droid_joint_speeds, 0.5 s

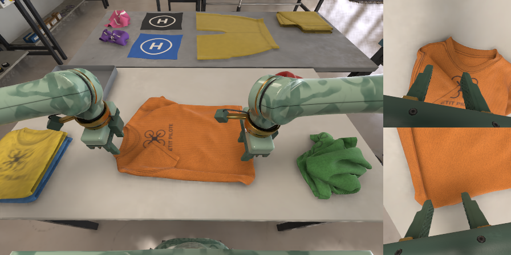R joints 96 43 -99 129 107 -100 28, 385 -148 103, 8 0 -100, 100 0 8, 47. L joints 82 55 -83 126 108 -108 16, 408 217 98, 7 0 -100, 100 1 7, 46. Torso joints 291. Base. Head 0 54. Camera 158 0 516, 59 0 -81, 0 -100 0

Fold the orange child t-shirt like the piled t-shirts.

[0.01, -0.05, 0.10, -0.58, 0.28, -0.04, -0.54, 0.58, 0.09, -0.20, 0.05, -0.55, 0.23, -0.09, -0.31, 0.58, 0.000, 0.000, 0.000, 0.000, 0.00, 0.00]
